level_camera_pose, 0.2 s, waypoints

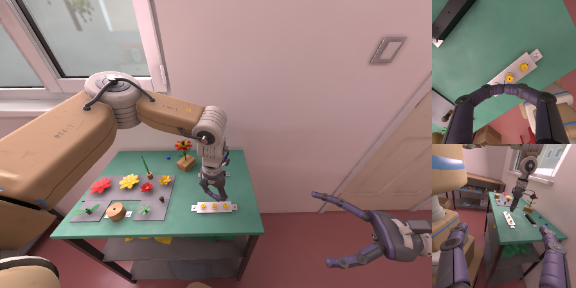R 260 363 162, -94 21 27, 23 -19 95, 126, tips 0 -74 146, 0 74 147. L -14 473 309, -1 100 1, 80 1 -61, 0, tips 0 7 130, 0 -5 131. Base. Camera 530, 0 60 80, 100 0 0
R565591290406521527523481595126t500500500i500500500 L497618327499600501580501439000t500500500i500500500 B500500500

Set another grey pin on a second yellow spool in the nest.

R565591291406521527523480595126 L497621323499600500579501439000t500494496i500510493 B500501499
